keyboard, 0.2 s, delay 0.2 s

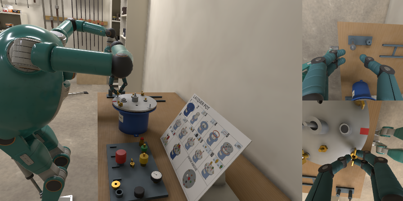R -154 360 1016, 5 100 -2, -92 4 -39, 6, tips 0 -12 146, 12 14 147, -12 9 146. L -276 312 1424, 1 100 0, 97 -1 24, 34, tips 0 26 145, 12 -25 147, -12 -25 146. Base. Camera 561, 3 37 93, 100 -9 0

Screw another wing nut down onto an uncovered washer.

R> f1 x6 L> x1
